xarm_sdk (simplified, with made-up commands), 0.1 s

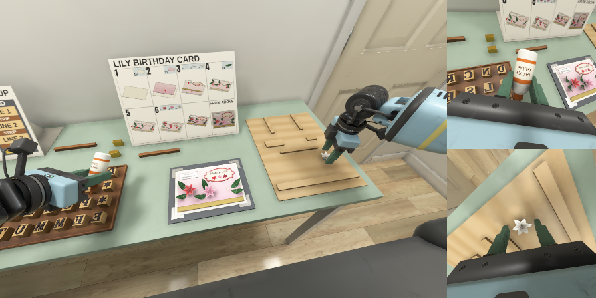R 497 -438 26, 0 0 -100, -92 39 0, 52. L 487 260 110, 67 -33 -66, -43 -90 1, 33. Base. Head -10 49. Camera 199 -14 478, 64 -12 -76, -18 -98 0
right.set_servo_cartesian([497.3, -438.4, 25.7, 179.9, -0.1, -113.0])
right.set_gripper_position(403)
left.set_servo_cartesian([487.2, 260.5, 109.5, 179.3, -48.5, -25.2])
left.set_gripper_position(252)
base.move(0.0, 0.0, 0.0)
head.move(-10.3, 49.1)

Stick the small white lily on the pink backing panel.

right.set_servo_cartesian([497.2, -438.3, 25.9, 179.9, 0.0, -113.0])
right.set_gripper_position(380)
left.set_servo_cartesian([487.2, 260.5, 109.7, 179.4, -48.5, -25.2])
left.set_gripper_position(181)
base.move(0.1, -0.1, 0.0)
head.move(-10.2, 49.1)
